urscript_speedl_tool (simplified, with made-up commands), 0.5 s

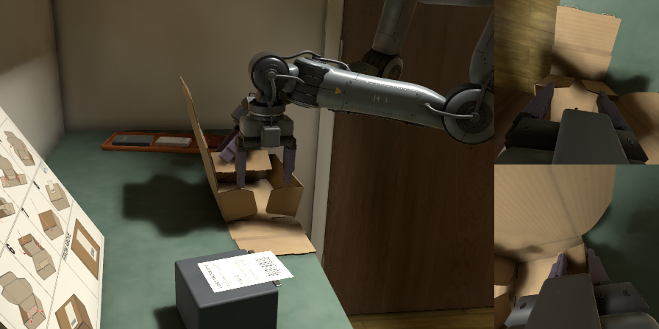R -46 364 1113, -64 74 -22, -23 9 97, 40. L 42 348 917, 0 100 0, -98 0 -20, 83. Base. Camera 1242, 1 33 94, 100 -2 0

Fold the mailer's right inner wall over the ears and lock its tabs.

right: speedl(in_tool([0.000, 0.000, 0.000, 0.00, 0.00, 0.00]), a=5)
right: rq_move(145)
left: speedl(in_tool([-0.001, 0.001, 0.025, 0.00, 0.00, -0.01]), a=5)
left: rq_move(41)
set_base([0.000, 0.000, 0.000])
